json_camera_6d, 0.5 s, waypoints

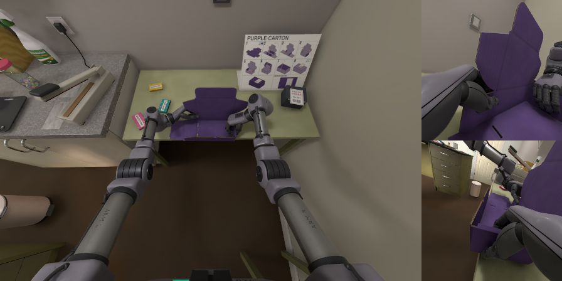R 112 -40 789, -14 64 75, -98 -21 -1, 6, tips 13 19 127, 20 40 113, 5 41 115, -10 43 115, -28 46 105. L -77 -142 800, 87 23 44, -26 96 2, 0, tips 18 -44 124, 21 -58 125, 5 -51 124, -11 -46 119, -29 -52 109. Base. Head 0 66. Camera 1511, 0 -41 -91
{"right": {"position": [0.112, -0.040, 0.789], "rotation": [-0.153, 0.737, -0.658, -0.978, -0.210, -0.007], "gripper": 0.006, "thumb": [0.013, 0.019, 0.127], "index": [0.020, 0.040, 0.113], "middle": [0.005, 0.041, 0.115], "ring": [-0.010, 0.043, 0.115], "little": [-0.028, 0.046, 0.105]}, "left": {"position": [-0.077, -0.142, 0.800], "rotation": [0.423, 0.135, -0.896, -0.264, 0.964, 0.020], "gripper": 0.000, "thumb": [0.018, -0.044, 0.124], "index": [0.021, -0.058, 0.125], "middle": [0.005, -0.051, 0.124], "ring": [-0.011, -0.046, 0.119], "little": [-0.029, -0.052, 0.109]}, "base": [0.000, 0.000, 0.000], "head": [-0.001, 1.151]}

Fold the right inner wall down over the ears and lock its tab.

{"right": {"position": [0.113, -0.038, 0.799], "rotation": [-0.172, 0.743, -0.647, -0.972, -0.234, -0.010], "gripper": 0.000, "thumb": [0.017, 0.062, 0.113], "index": [0.020, 0.034, 0.108], "middle": [0.005, 0.033, 0.108], "ring": [-0.010, 0.031, 0.106], "little": [-0.026, 0.036, 0.099]}, "left": {"position": [-0.079, -0.141, 0.800], "rotation": [0.426, 0.136, -0.894, -0.268, 0.963, 0.019], "gripper": 0.000, "thumb": [0.020, -0.077, 0.104], "index": [0.019, -0.036, 0.115], "middle": [0.005, -0.041, 0.119], "ring": [-0.011, -0.046, 0.119], "little": [-0.029, -0.052, 0.109]}, "base": [0.000, 0.000, 0.000], "head": [-0.001, 1.151]}
